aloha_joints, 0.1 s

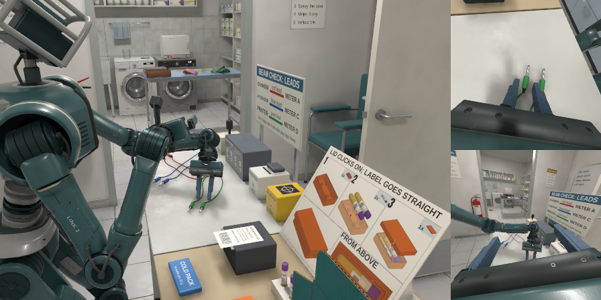R joints 19 13 9 140 -98 82 -36, 370 -92 337, 38 92 -7, 89 -34 31, 110. L joints 47 18 -44 73 -102 94 -78, 481 50 38, -26 -53 -81, -90 44 0, 27. Torso joints 404. Base. Camera 221 -1064 611, 27 90 -33, 96 -29 -1
[0.825, 0.316, -0.767, 1.278, -1.779, 1.646, -1.365, 0.25, 0.326, 0.220, 0.152, 2.437, -1.702, 1.435, -0.637, 1.00, 0.404, 0.000, 0.000, 0.000]

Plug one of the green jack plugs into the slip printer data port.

[0.806, 0.305, -0.782, 1.263, -1.794, 1.615, -1.379, 0.25, 0.326, 0.220, 0.153, 2.437, -1.701, 1.435, -0.637, 1.00, 0.404, 0.000, 0.000, 0.000]
